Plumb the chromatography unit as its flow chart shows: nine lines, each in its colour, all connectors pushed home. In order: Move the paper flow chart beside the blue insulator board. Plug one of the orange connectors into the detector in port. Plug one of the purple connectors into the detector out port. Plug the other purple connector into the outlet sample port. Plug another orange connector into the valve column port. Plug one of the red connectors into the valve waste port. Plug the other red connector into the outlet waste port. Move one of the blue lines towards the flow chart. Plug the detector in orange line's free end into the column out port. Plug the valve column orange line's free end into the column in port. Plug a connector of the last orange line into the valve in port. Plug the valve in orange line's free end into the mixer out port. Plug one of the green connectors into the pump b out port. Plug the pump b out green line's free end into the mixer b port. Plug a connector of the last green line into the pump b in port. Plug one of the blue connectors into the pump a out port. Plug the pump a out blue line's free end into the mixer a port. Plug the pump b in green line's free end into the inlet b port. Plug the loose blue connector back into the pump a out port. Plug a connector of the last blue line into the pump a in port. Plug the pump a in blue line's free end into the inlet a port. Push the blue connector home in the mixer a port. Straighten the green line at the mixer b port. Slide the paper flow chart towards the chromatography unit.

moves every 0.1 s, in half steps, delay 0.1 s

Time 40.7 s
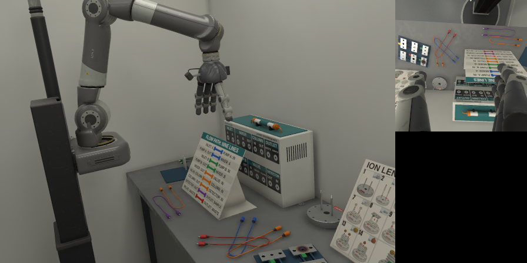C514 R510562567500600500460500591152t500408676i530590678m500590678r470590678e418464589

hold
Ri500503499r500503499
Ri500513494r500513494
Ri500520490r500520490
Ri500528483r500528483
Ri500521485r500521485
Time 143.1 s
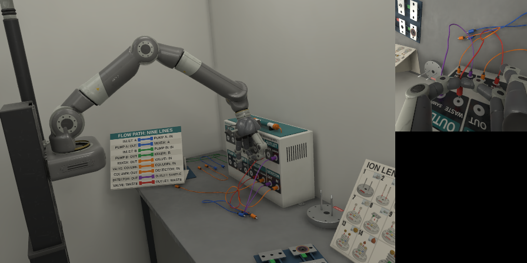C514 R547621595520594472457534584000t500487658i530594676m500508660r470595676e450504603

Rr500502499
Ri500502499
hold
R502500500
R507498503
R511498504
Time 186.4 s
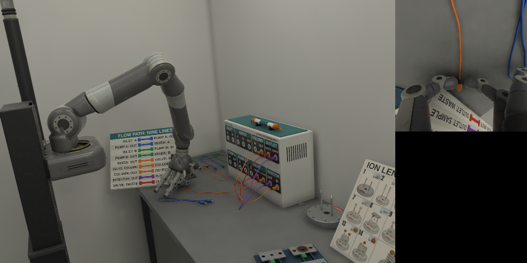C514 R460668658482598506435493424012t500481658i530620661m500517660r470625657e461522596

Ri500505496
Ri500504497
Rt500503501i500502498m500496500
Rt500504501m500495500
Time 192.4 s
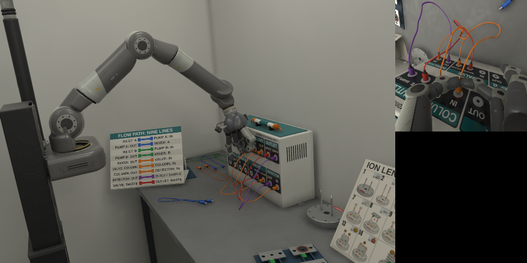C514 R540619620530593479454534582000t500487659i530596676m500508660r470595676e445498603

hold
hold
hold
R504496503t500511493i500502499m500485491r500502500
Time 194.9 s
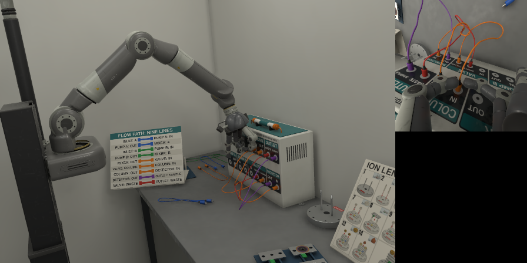C514 R542619621531593480451534580011t500482658i530622660m500516660r470617663e446498603

Rt500499500m500499500
R494496501t500501500
R485488505r500502498
R467478514500498502500t500502500
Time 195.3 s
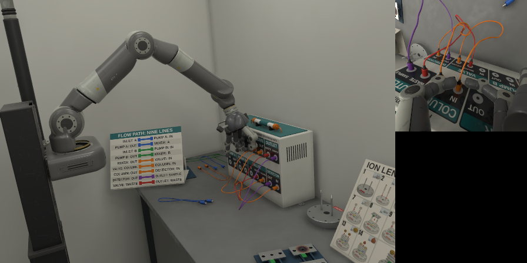C514 R541619621532593480451534580015t500479657i530624657m500517660r470623659e445498603

R447472520501496504500
R421478530504494509500
R402486534508490512500
R392498534509488516500
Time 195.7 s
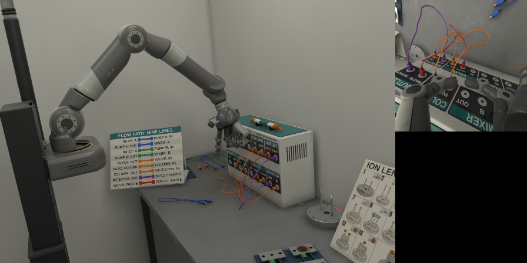C514 R530614626529594483447531579013t500481657i530625657m500517660r470623659e438490602

R387508535509486518500
R387516535509486518500
R387518535508486520500
R387514535506484520500
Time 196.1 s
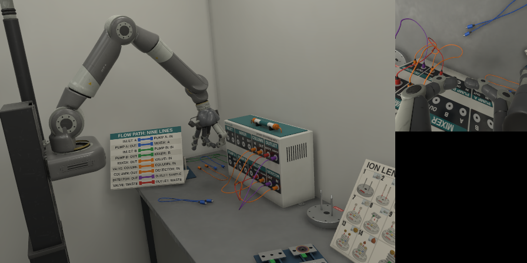C514 R505615634520598492437519575013t500481657i530625657m500517660r470623659e430482598

R389508536506486520500
R398502533505488517500
R411498530505490515500
R428500525504492513500
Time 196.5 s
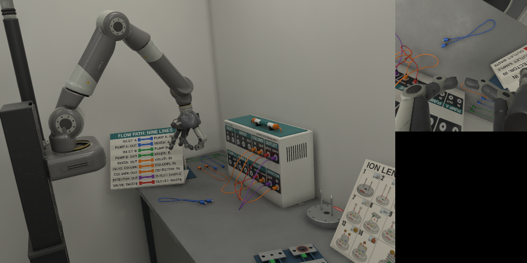C514 R481617641508600497427508568013t500481657i530625657m500517660r470623659e424478596

R446502518502492511500
R465504512503494507500
R478502508501498504500
hold
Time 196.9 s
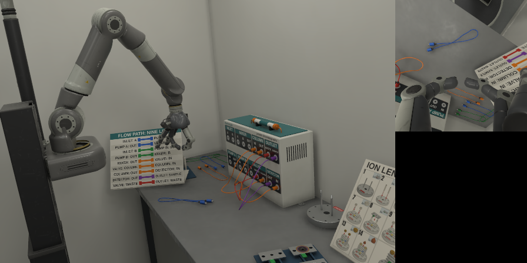C514 R468617646501600500423501564013t500481657i530625657m500517660r470623659e421476596

hold
hold
B504500500
B516500500
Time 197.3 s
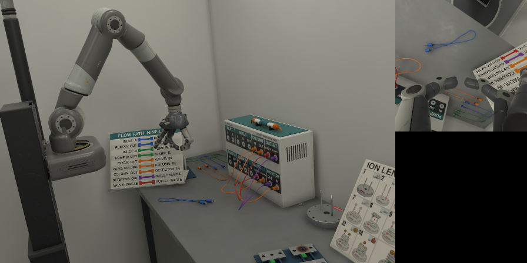C514 R467617646500600500423500564013t500481657i530625657m500517660r470623659e421476596

B531500500
B544500499
B550500499
B549500499
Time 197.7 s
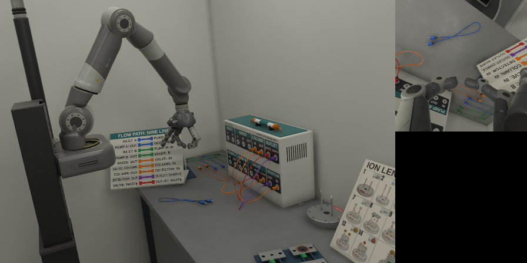C514 R478617651501600500423501564013t500481657i530625657m500517660r470623659e433476601

B541500500
B527500500
B511500500
hold
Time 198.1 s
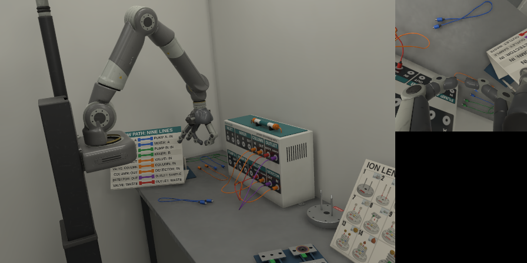C514 R495618659500600500423500564013t500481657i530625657m500517660r470623659e449476608

hold
R500500500502498500500
hold
R500500500500500500500
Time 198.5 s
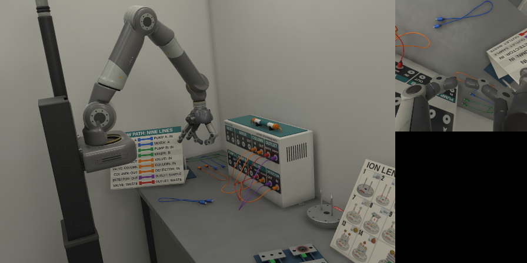C514 R495617658500600500423500564013t500481657i530625657m500517660r470623659e450476608

hold
R498500500
hold
hold
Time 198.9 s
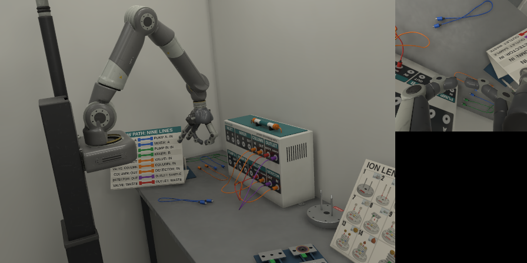C514 R495617658500600500423500564013t500481657i530625657m500517660r470623659e449476608

R499500504500508500500t500498500m500502500
R500504510500516500500
R503508519502530500500
R503510527502546498500
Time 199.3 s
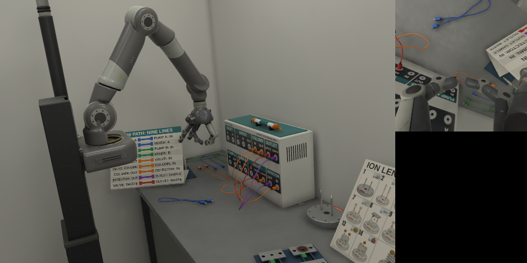C514 R495618659500600500427500568015t500480657i530625657m500518660r470623659e450477609

R503514537502562498500
R502518545502574498500
R501522549502580498500
R502522553501582496500
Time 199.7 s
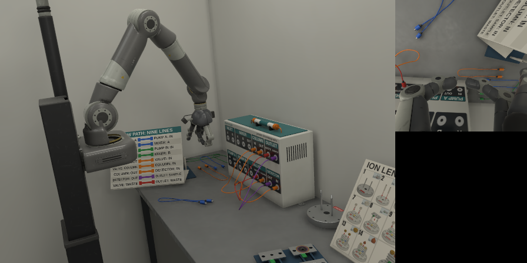C514 R495621667501600501465499594017t500479657i530625657m500519660r470623659e451479616

R498524555501584496500
R497524558501582496500r500503497
R497526560501582496500
R494530562501582496500
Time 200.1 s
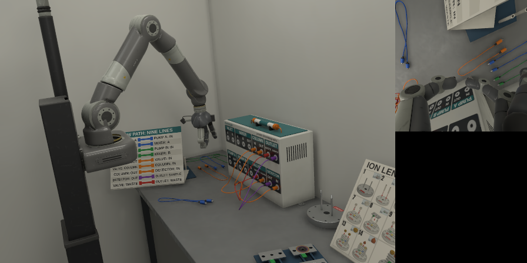C514 R495626679504600500528499596017t500479657i530625657m500519660r470623659e449484630

R492532566501582496500t500500501
R489532567499582496500
R488530563499582496500
R489530559499582496500
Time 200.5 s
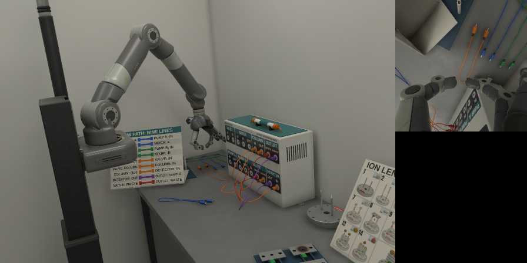C514 R494633694505600496580498560017t500479658i530625657m500519660r470622659e445492647

R492526551498582498500
R493524546498582498500
R494522540496582497500
R495518536496582497500
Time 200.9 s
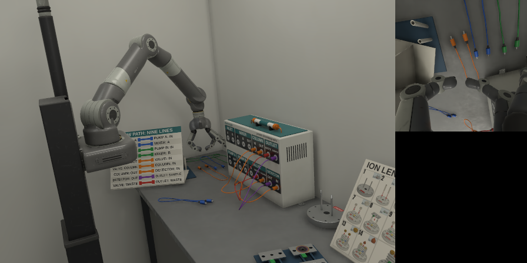C514 R492639706503600491600497500017t500479658i530625657m500519660r470622659e440502661

R500516531498582500500
R504514523498582500500
R504514519498582500500
R503514519498582502500
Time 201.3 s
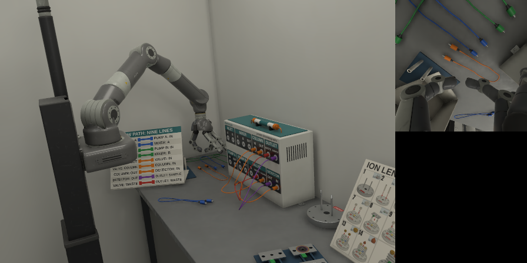C514 R492643712497599488580495440017t500479658i530625657m500519660r470622659e437512669

R503514517498582502500
R505514515498582502500
R505514515500582502500
R505516515500582502500
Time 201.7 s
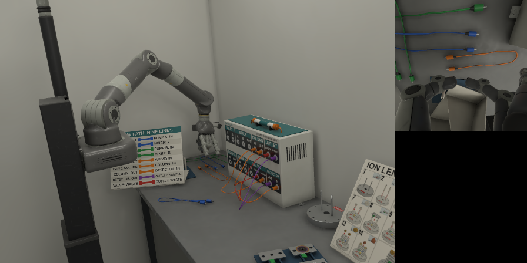C514 R492646716488599490528494404017t500479658i530625657m500519660r470622659e437520673

R505518515499582504500
R505520515501580504500
R506522509500572502500
R504524509500564502500
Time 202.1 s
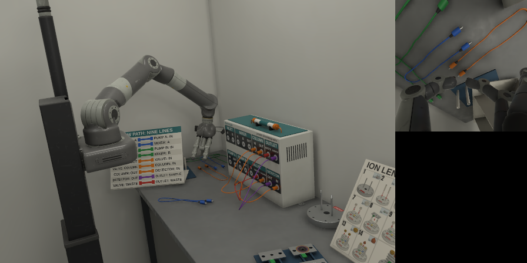C514 R493650720482598499466493406017t500479658i530625657m500519660r470622659e438526676

R502528509502552502500
R503530505502538500500
R502526502500522500500
R500518500500508500500
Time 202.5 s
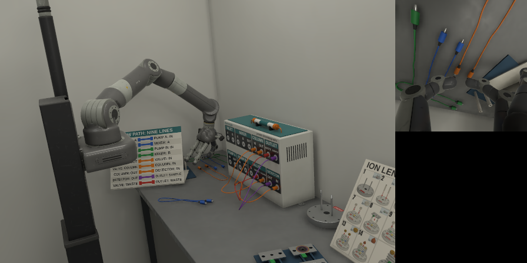C514 R494656722482598507431493428017t500479658i530625657m500519660r470622659e437530677

R500508502
R500504500
hold
hold
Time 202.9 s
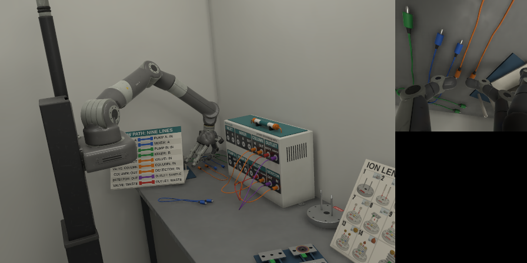C514 R494659722483598507429493430017t500479658i530625657m500519660r470622659e438532678

R503506496500506500500t500504500m500496500r500502498
R504512491500512500500t500502499i500499501m500498499
R504522489500512500500t500504498i500496504m500494498r500499500
R503530493500510498500t500500499i500500501m500499500r500503497
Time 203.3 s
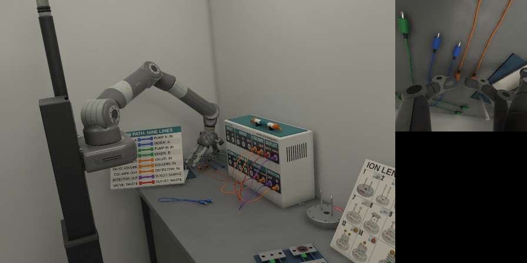C514 R495661721483598508425493434012t500481658i530624657m500517659r470621660e438532678

R503534494500506500500t500502499i500497503m500495499r500502498
R500530498500504500500t500499501i500501499m500500501r500506495
R500524498t500502499i500499501m500496498r500503497
R500514500t500501500i500503497m500499500r500505496
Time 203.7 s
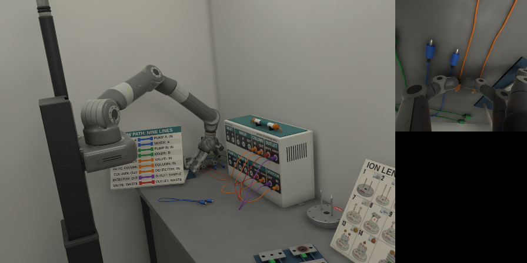C514 R495668720484598509422493438008t500482657i530622660m500513659r470621660e439537679

R500506500t500501501m500502501r500503497
hold
R500502500t500503501m500498501
Rt500505501m500496501
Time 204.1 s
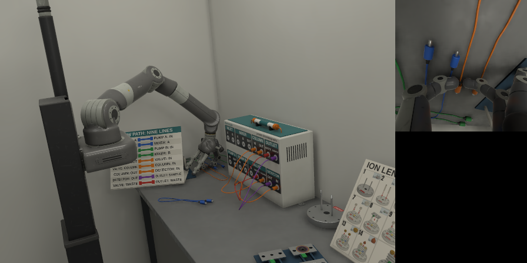C514 R495669721484598509422493438008t500483657i530622660m500514659r470624657e439538679

hold
Rt500504500m500495500
Rt500500499m500499499
Rt500503498i500501499m500494497r500497502
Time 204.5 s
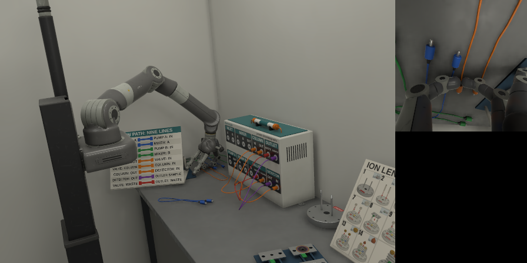C514 R496669721484598509422493438000t500487658i530622660m500510661r470625657e439538679

Ri500499501r500493506
Ri500498502
Ri500498502r500495504
Ri500497502r500494505
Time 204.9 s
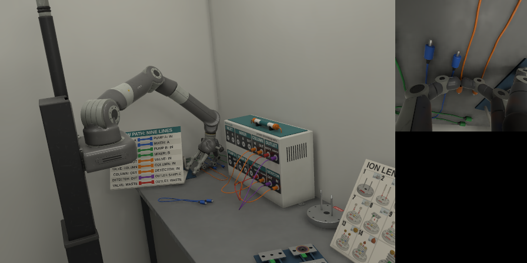C514 R495669721484598509422493438000t500487658i530621661m500509660r470619662e439538679

hold
Rr500496503
hold
R502502500502498498500
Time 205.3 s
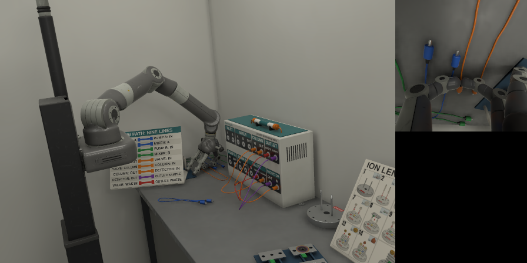C514 R495669721483598508422492438000t500487658i530618663m500509660r470614665e439538679

R504498501502496498500
R508490502503492496500
R511480504501488494500
R511468504502482492500
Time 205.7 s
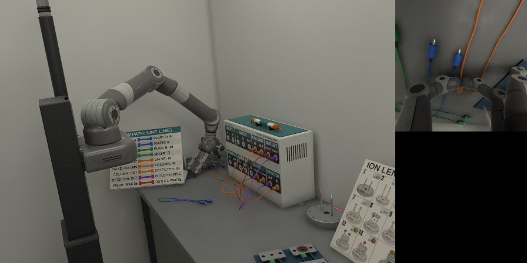C514 R496667721484598508425493434000t500487658i530614666m500509660r470613666e440538679

R509454506502476492500
R509444504498474491500
R511434504496472491500
R511422504496468491500
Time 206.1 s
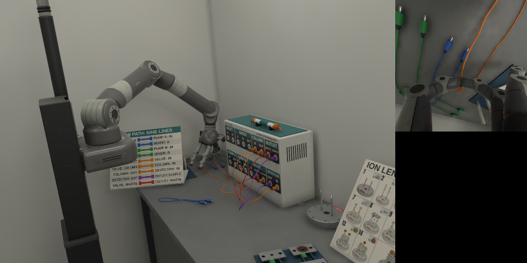C514 R499657722489599505438497422000t500487658i530613667m500509660r470613666e437532678

R511410504498464491500
R509400504498460491500
R507392503498456491500
R502384502498454491500
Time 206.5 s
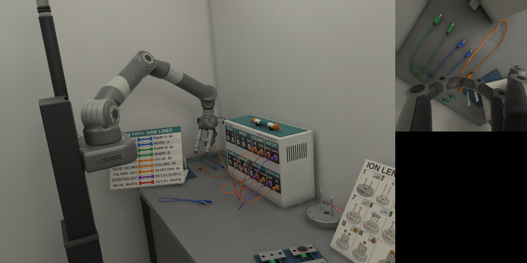C514 R501636723495600501463499407000t500487658i530613667m500509660r470613666e433520675

R494378499499454494500
R482376497499454496500
R466378496498454498500
R454378493500452500500
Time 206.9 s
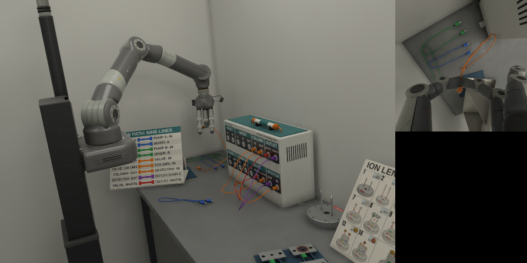C514 R499609722500600500498500400000t500487658i530613667m500509660r470613666e428504667

R451378489500450502500
R454376483498448502500i500504497r500499501
R457376480498446502500t500503498m500495497r500497502
R461380478498444502500t500504498i500503498m500494497r500496502
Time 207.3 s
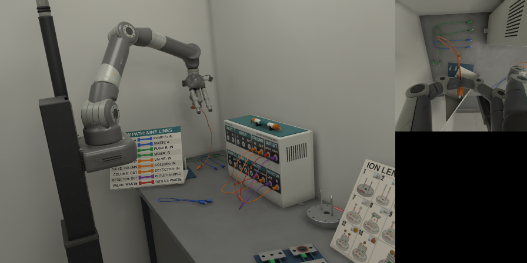C514 R489582719501600501537500407000t500487657i530613667m500508660r470613667e420487655

R474384477498444502500i500501499m500493496r500496502
R485390471498444502500t500505498r500495503
R497400465500444502500t500505497i500498501m500492495r500495503
R506408456500444502500t500506497i500495503m500491495r500494504
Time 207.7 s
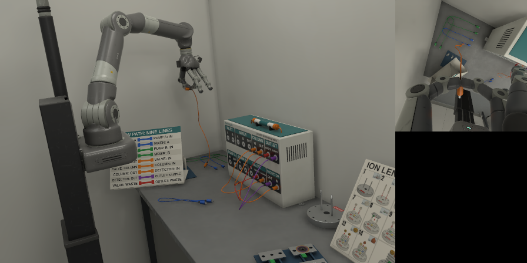C514 R484557713501600501573500431000t500488658i530614666m500508660r470607670e417477642

R518418446498444502500i500493505m500490494r500494503
R527428442498444502500i500492505m500489494r500494503
R536440442498444502500t500507496i500493504r500494503
R538450440500444502500
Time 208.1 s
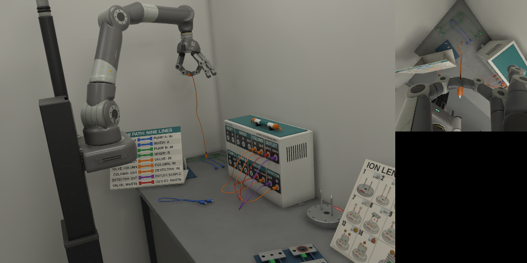C514 R488539702500600501595500468000t500488658i530606671m500508660r470600674e419472631

R540462440500444502500i500495502r500496502
R540472442498444500500i500495503
R540484442498444500500i500494503r500498501
R539494446500444500500
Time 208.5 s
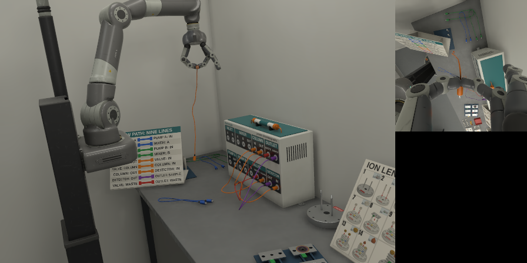C514 R497531688500600500599500511000t500488658i530600674m500508660r470596676e422470625

R536500452500448500500
R530504459498456500500
R522506470498466500500i500498501
R516506479498474500500
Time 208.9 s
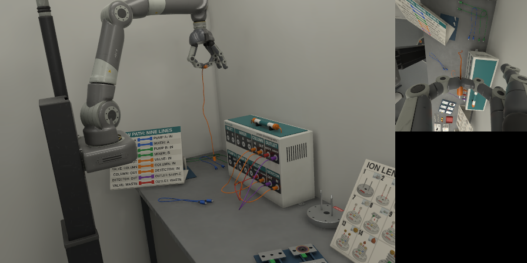C514 R504532678500600500589500546000t500488658i530596676m500508660r470595676e424469621

R511504486500484500500
R506504491500492500500
Rt500506497m500490495r500499500
Rt500504498i500499500m500494497
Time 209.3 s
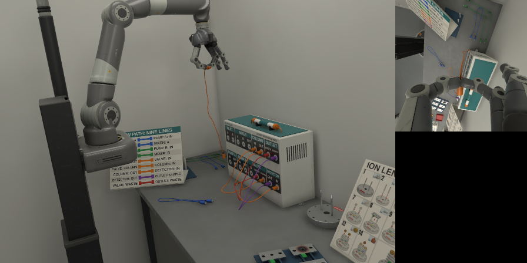C514 R506533676500600500583500556000t500488658i530595677m500508660r470595676e425469620

Ri500500499m500495497
Ri500502499r500502499
Rr500503499
Ri500502499
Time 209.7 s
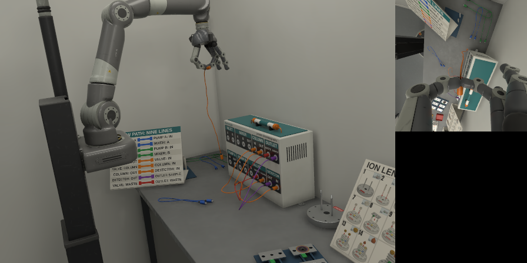C514 R506533676500600500583500556000t500488658i530596676m500508660r470595676e425469620

hold
R500500500500498500500
R500504500
R500516500
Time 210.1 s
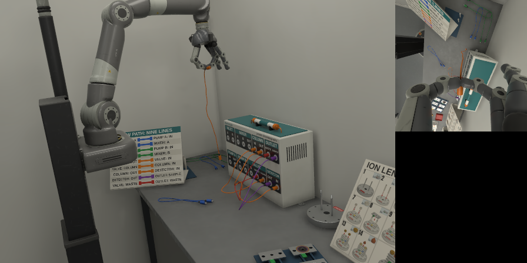C514 R506533676500600500582500557000t500488658i530596675m500508660r470597675e425469620

R498536498500496500500
R495558495500490502500e493500505
R486580487497482504500
R472598474493468505500m500493496
